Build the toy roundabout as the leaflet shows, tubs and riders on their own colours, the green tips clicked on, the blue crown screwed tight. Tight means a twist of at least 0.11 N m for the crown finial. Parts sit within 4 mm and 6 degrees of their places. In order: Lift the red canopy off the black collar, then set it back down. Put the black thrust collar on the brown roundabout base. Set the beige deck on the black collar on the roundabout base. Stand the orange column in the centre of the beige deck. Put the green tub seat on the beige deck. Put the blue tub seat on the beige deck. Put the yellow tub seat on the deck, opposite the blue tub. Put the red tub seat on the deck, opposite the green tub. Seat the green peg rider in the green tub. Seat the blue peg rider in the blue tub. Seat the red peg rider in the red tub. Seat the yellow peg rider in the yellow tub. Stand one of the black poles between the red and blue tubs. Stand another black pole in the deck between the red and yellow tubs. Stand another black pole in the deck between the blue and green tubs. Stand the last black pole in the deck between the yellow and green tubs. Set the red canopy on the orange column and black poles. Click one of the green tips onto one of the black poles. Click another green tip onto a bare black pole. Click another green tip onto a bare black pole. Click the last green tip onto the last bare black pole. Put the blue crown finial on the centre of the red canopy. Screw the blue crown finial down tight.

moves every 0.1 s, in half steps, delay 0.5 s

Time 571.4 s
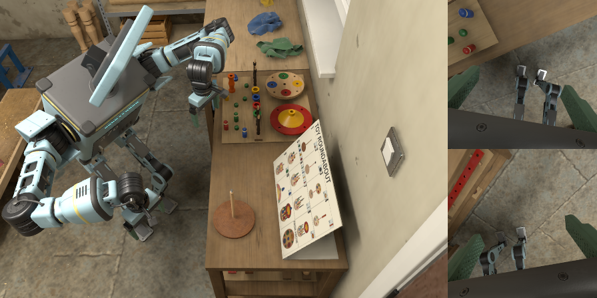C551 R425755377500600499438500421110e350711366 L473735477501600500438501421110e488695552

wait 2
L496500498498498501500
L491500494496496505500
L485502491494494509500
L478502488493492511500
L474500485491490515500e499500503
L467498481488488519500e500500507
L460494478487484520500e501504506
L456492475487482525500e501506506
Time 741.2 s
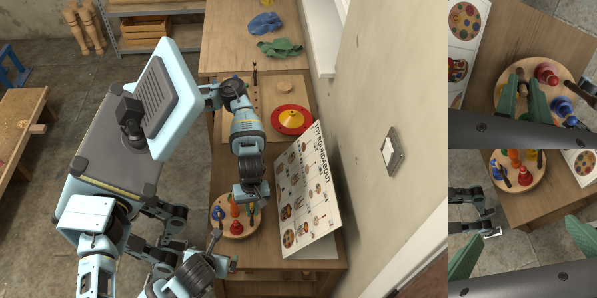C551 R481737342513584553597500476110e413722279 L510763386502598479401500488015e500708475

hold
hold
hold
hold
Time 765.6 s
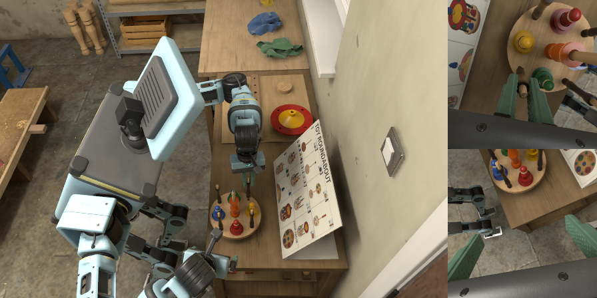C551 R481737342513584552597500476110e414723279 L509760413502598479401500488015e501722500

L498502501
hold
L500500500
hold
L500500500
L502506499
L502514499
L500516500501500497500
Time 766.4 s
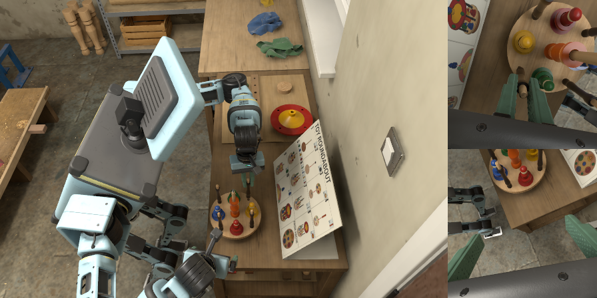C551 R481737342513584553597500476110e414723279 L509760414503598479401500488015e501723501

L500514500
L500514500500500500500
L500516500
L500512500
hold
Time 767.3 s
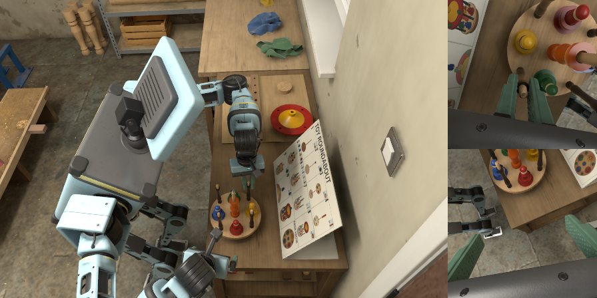C551 R481737342513584553597500476110e414723279 L509764413503598480401501488015e501725501

hold
hold
hold
L500496500
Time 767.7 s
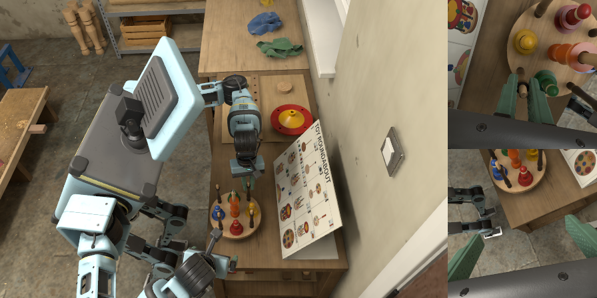C551 R481737342513584553597500476110e414723279 L509765413503598480401501488015e501725501

L500480500
L500462500500500500517
L500452500
L503448505
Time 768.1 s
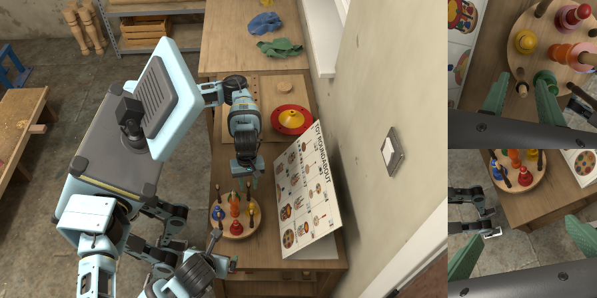C551 R481737342513584553597500476110e414723279 L509765413503598480401501488036e501725501

L513456525
L526466550500496500500e489480542
L538482575497490499500
L545496590496488500500
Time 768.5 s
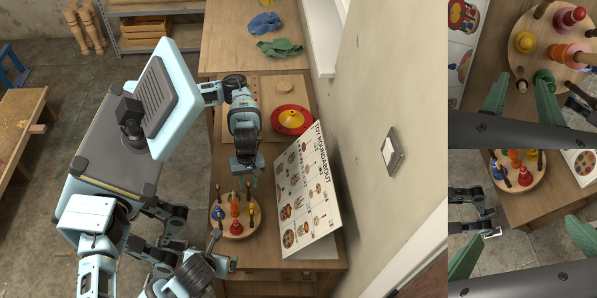C551 R481737342513584553597500476110e414723279 L509761413503598480401501488038e501723500

L549508597496486500500
L552510598497486499500
L550512596497486499500
L550514596497484499500e465510564
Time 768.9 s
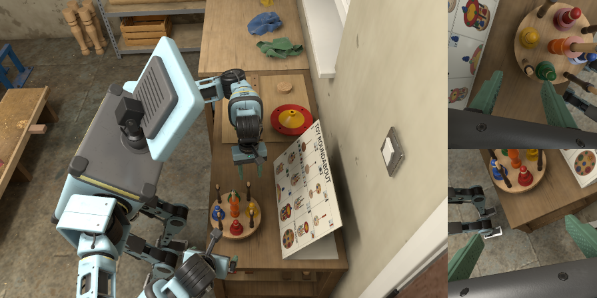C551 R481737342513584553597500476110e414722279 L512751419504598480401501486053e500718504

L549514597496484498500e463508561
L549512597496484498500e463508554
L550512596496484498500e465508546
L550516596497484499500e468508539
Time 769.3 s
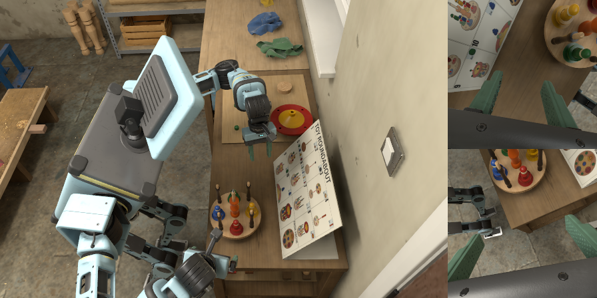C551 R481737342513584553597500476110e413722279 L523752440506597477403500476053e494722522

L550516596497486499500e472510531
L550514596496486498500e475510528
L549514597496484498500e477506524
L550514599496484498500e481502519
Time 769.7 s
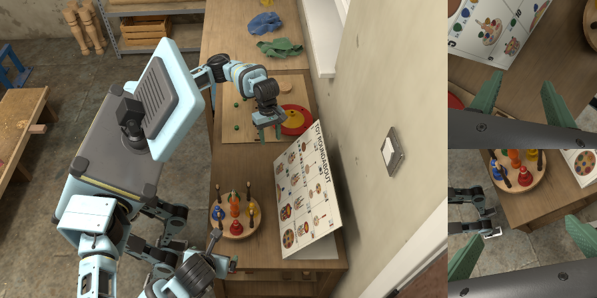C551 R481736342513584553597500475110e414723279 L534754461510596475406500465053e485724536

L550516596498484497500
L550522596498484497500
L547528591498486497500
L545534583499490498500
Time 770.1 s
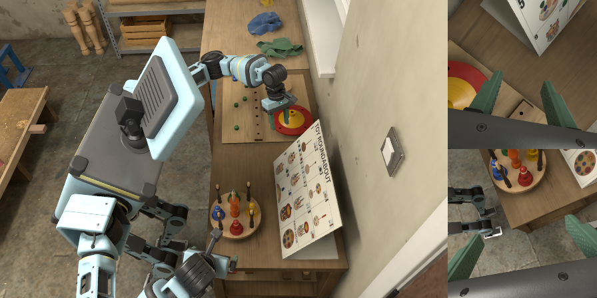C551 R481737342513584553597500476110e414723279 L546758482513595473411500455053e479726543

L532538558499494498500
L517536532
L507522512500498500500
hold
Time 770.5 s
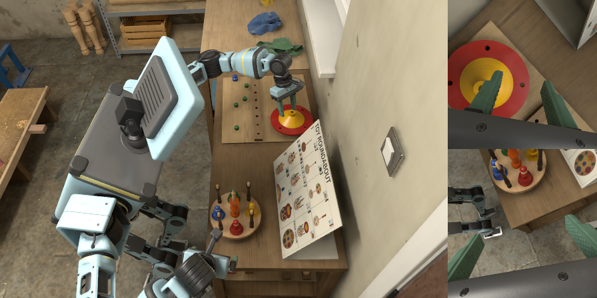C551 R481737342513584553597500476110e414723279 L557762504518594472417500444053e476727546

hold
L500500500
L498502501
L498514501
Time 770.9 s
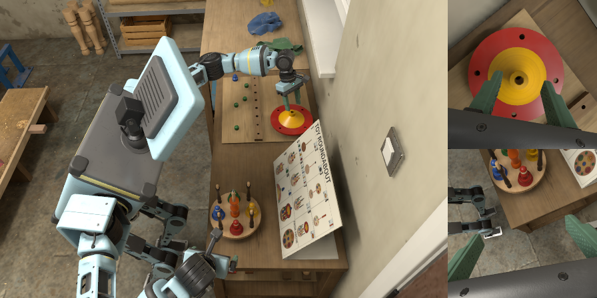C551 R481737342513584552597500476110e414723279 L564769518520594472420500440053e477730545

L499528498
L499536498
L499536498e493506504
L497530499
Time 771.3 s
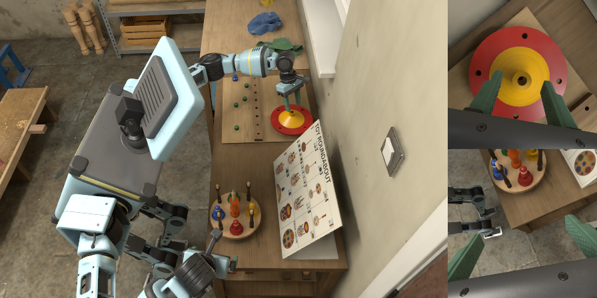C551 R481737342513584553597500476110e414723279 L564770518520594472420499440053e477730545

L500520500
L500510500
hold
hold
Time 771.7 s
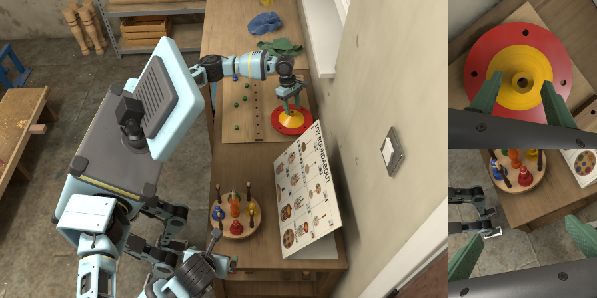C551 R481737342513584553597500476110e414723279 L564776518520594472420499440053e476732545

L500500500500500500460
L500500500500500500460
L500500500500500500460
L500500500500500500469
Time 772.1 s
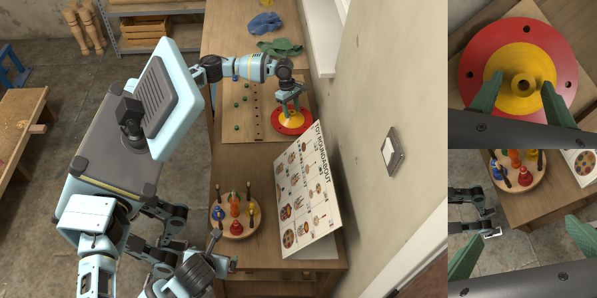C551 R481737342513584553597500476110e414723279 L564780518520594472420499440053e476733546

hold
hold
L500480500
L500456500
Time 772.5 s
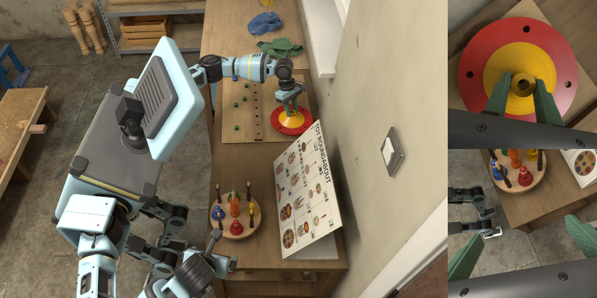C551 R481737342513584553597500476110e414723279 L564780518520594472420500440030e476733546

L500428496
L496408490
L490398480
L483398468500498500500
L472410451e500464500
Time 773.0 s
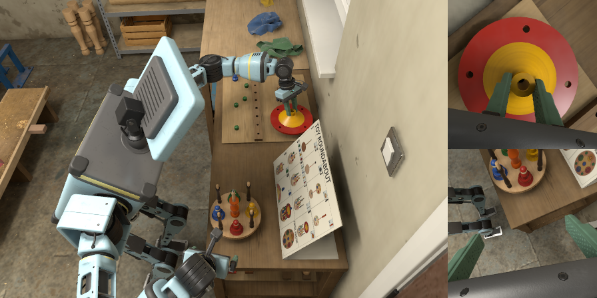C551 R481737342513584552597500476110e414723279 L564778518520594472420499440029e476733546

L464422435
L457438423500498500500
L451454415
L448470410500498500500
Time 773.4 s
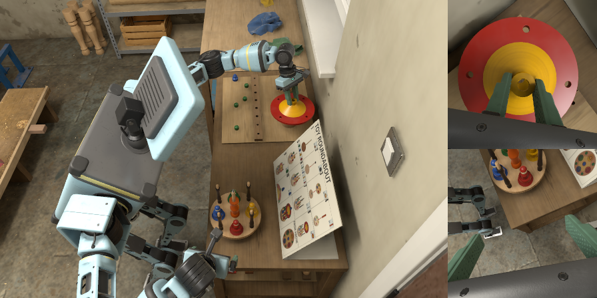C551 R481737342513584552597500476110e414723279 L562758515520594473420500439029e477727545

L446478406e504490495
L448482405e510486489
L448482405
L447484404500498500500
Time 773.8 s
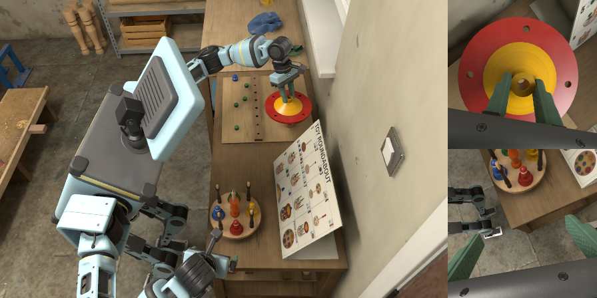C551 R481737342513584553597500476110e414723279 L555743502521594473421500438029e477721545

L446484406
L446484406498498501500
L448482405e528476459
L448482405500498500500
